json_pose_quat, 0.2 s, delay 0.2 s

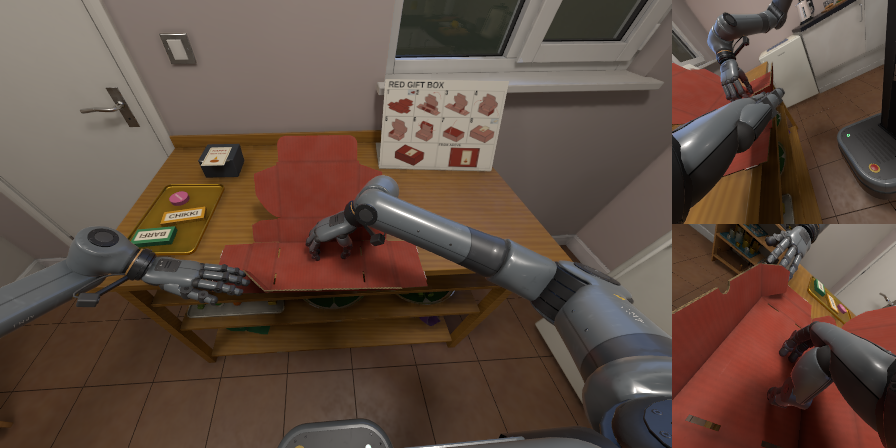R 520 -19 869, 0 0 -100, 13 99 0, 53, tips 17 13 123, 27 82 124, 6 83 124, -16 85 121. L 404 277 866, -18 -20 -96, -12 98 -18, 28, tips 58 -104 74, 33 -143 96, 6 -153 101, -22 -144 97. Base. Head -4 47. Camera 125 -3 1406, 68 -5 -73, -7 -100 0
{"right": {"position": [0.520, -0.019, 0.869], "rotation": [0.000, 0.063, 0.998, 0.001], "gripper": 0.053, "thumb": [0.017, 0.013, 0.123], "index": [0.027, 0.082, 0.124], "middle": [0.006, 0.083, 0.124], "ring": [-0.016, 0.085, 0.121]}, "left": {"position": [0.404, 0.277, 0.866], "rotation": [0.097, 0.052, -0.989, 0.098], "gripper": 0.028, "thumb": [0.058, -0.104, 0.074], "index": [0.033, -0.143, 0.096], "middle": [0.006, -0.153, 0.101], "ring": [-0.022, -0.144, 0.097]}, "base": [0.000, 0.000, 0.000], "head": [-0.071, 0.821]}

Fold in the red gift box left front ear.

{"right": {"position": [0.519, -0.022, 0.852], "rotation": [-0.006, 0.063, 0.998, 0.008], "gripper": 0.058, "thumb": [0.017, 0.010, 0.123], "index": [0.027, 0.084, 0.125], "middle": [0.006, 0.084, 0.124]}, "left": {"position": [0.443, 0.211, 0.885], "rotation": [0.070, 0.000, -0.997, 0.009]}}
